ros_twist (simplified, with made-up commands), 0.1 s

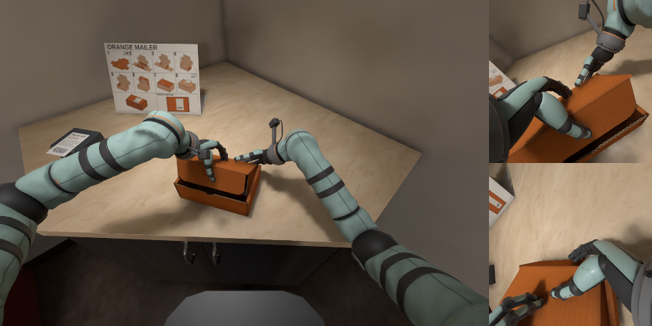R 513 15 87, -5 97 -22, 52 -16 -84, 64, tips 12 1 105, 17 77 105, 4 79 105. L 448 73 131, -14 -28 -95, -95 30 6, 71, tips 12 3 104, 18 -80 105, 4 -81 104. Base. Head 0 45. Camera 103 1 533, 67 0 -74, 0 -100 0

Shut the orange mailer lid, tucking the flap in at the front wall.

right_twist: {linear: {x: 0.003, y: -0.005, z: -0.001}, angular: {x: 0.00, y: 0.00, z: 0.00}}
right_gripper: {position: 0.062}
right_thumb: {thumb_x: 0.000, thumb_y: 0.000, thumb_z: 0.000}
right_index: {index_x: 0.000, index_y: 0.000, index_z: 0.000}
right_middle: {middle_x: 0.000, middle_y: 0.000, middle_z: 0.000}
left_twist: {linear: {x: -0.004, y: 0.003, z: -0.028}, angular: {x: -0.10, y: -0.09, z: 0.06}}
left_gripper: {position: 0.055}
left_thumb: {thumb_x: 0.000, thumb_y: 0.000, thumb_z: 0.000}
left_index: {index_x: 0.000, index_y: 0.000, index_z: 0.000}
left_middle: {middle_x: 0.000, middle_y: 0.000, middle_z: 0.000}
cmd_vel: {linear: {x: 0.000, y: 0.000}, angular: {z: 0.00}}
head: {pan: 0.00, tilt: 0.00}
